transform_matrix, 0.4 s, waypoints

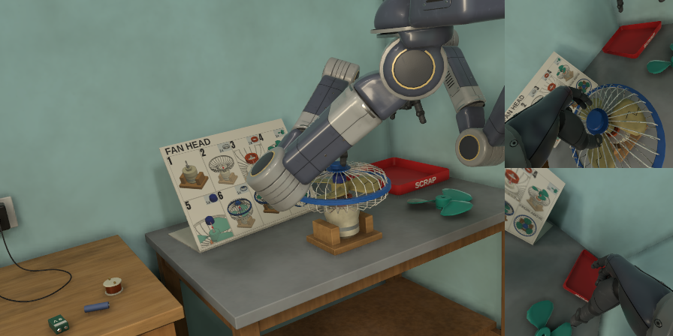R 533 -208 251, 0 0 -100, 100 0 0, 72, tips 15 -12 123, 15 105 124, 7 44 75, -10 40 66, -22 39 60. L 442 110 219, 0 0 -100, -94 34 0, 61, tips 15 -8 124, 24 -84 125, 6 -85 125, -10 -40 66, -22 -39 59. Base. Camera -560 848 541, 86 -43 -25, -47 -87 -12
right matrix: -0.002 1.000 0.003 0.533 1.000 0.002 -0.001 -0.208 -0.001 0.003 -1.000 0.251; gripper: 0.072; thumb: 0.015 -0.012 0.123; index: 0.015 0.105 0.124; middle: 0.007 0.044 0.075; ring: -0.010 0.040 0.066; little: -0.022 0.039 0.060
left matrix: -0.337 -0.942 0.002 0.442 -0.942 0.337 0.001 0.110 -0.002 -0.002 -1.000 0.219; gripper: 0.061; thumb: 0.015 -0.008 0.124; index: 0.024 -0.084 0.125; middle: 0.006 -0.085 0.125; ring: -0.010 -0.040 0.066; little: -0.022 -0.039 0.059
base: 0.000 0.000 0.000

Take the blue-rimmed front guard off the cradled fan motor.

right matrix: 0.000 1.000 -0.001 0.534 1.000 0.000 -0.002 -0.207 -0.002 -0.001 -1.000 0.250; index: 0.015 0.106 0.124; ring: -0.010 0.040 0.067; little: -0.021 0.039 0.060
left matrix: -0.336 -0.942 0.002 0.442 -0.942 0.336 0.006 0.110 -0.007 0.000 -1.000 0.207; gripper: 0.051; thumb: 0.015 -0.013 0.124; index: 0.024 -0.081 0.125; middle: 0.006 -0.082 0.125; ring: -0.010 -0.040 0.065; little: -0.021 -0.039 0.059
